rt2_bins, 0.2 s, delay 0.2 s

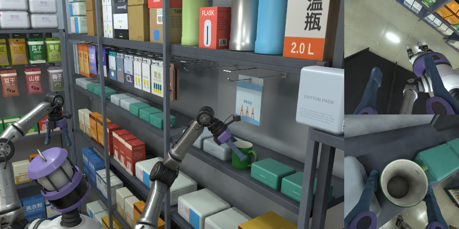R 352 -603 1562, 6 -72 -70, -100 -9 0, 100. L 409 260 1508, 0 0 -100, 0 -100 0, 100. Camera -915 -602 2073, 94 21 -27, 22 -98 0

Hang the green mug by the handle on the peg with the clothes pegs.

0 128 128 128 126 128 128 103 128 128 128 128 128 128 0
